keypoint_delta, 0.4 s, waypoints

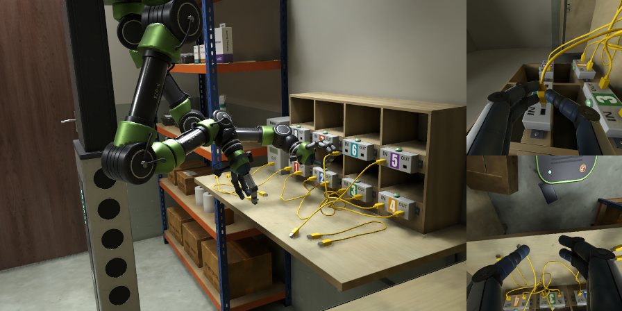R 29 418 1202, 24 96 12, -42 -1 91, 45, tips 0 -32 146, 12 31 147, -12 31 147. L 325 348 1398, 63 -13 -77, 19 98 -2, 5, tips 0 8 143, 12 -14 146, -12 -13 147. Base. Camera 1402, -1 23 97, 100 5 0

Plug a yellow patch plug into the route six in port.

R498500499499499505503499496t500500500i500500500m500500500 L505498503499497499500506499t500483491i500516493m500519491 B500500500
